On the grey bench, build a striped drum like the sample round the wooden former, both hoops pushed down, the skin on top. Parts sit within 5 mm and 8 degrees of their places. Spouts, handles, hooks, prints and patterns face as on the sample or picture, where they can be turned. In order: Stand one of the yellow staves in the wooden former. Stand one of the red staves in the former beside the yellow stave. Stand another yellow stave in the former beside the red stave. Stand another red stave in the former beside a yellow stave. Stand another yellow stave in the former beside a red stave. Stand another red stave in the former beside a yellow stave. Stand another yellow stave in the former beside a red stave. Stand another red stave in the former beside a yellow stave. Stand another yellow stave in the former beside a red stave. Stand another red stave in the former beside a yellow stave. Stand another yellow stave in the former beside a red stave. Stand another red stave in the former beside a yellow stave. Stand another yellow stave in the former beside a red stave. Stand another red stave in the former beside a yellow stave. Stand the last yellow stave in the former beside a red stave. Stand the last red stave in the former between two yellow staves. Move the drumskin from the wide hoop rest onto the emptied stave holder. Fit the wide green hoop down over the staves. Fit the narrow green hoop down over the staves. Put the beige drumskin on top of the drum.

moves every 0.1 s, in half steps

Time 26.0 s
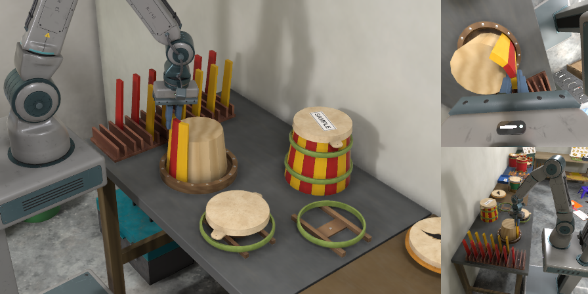C533 R472734630488599503404489475010e426606618

hold
hold
R500500500500500500522
hold
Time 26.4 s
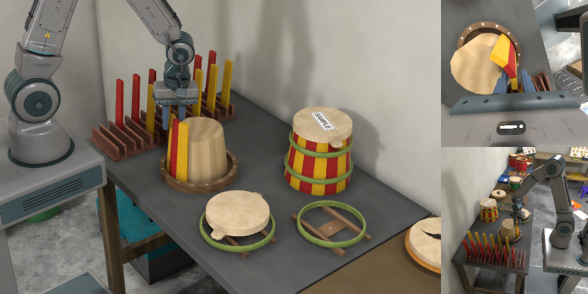C533 R472734630488599503404489475032e426606618

hold
hold
R500498500
R502478499
R504456499
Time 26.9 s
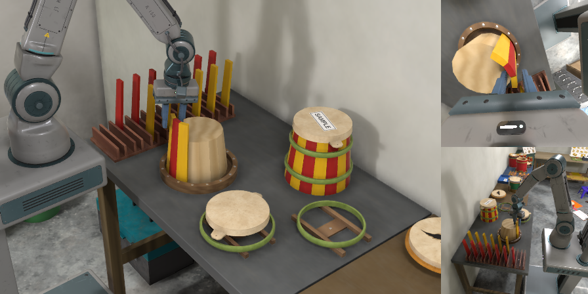C533 R472732630488599503404489475032e425606618

R503434505
R494426515500498500500
R474436541500492500500
R448456570500486500500
